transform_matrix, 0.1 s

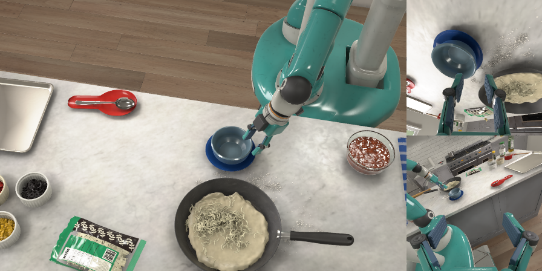R 345 -103 295, 20 93 -31, 91 -29 -28, 96. L 187 504 125, 33 8 -94, -61 78 -15, 39. Camera 214 1293 1249, 8 -57 -82, -98 -17 2
right matrix: 0.353 0.914 0.199 0.345 0.227 -0.290 0.930 -0.103 0.908 -0.283 -0.310 0.295; gripper: 0.096
left matrix: -0.719 -0.611 0.332 0.187 -0.624 0.777 0.080 0.504 -0.307 -0.149 -0.940 0.125; gripper: 0.039

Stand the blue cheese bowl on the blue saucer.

left matrix: -0.720 -0.610 0.331 0.176 -0.624 0.778 0.078 0.502 -0.305 -0.150 -0.940 0.168; gripper: 0.075
